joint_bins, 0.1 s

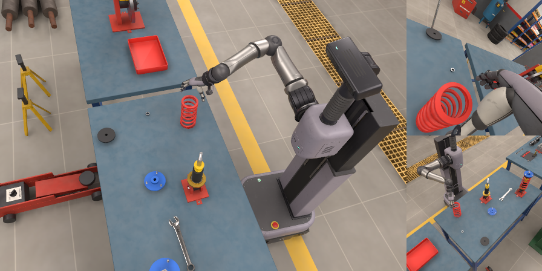R joints 153 73 30 111 69 67 -100, 507 -343 208, 11 10 -99, 77 -64 2, 81, tips 13 -17 100, 18 95 101, 3 96 102, -11 96 99. Torso joints 668. Base. Camera 782 584 1349, -20 -51 -83, -97 23 9

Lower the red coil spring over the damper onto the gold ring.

127 127 128 127 129 128 128 255 128 128 128 128 128 128 128 128 128 128 128 128 128 128 128 128
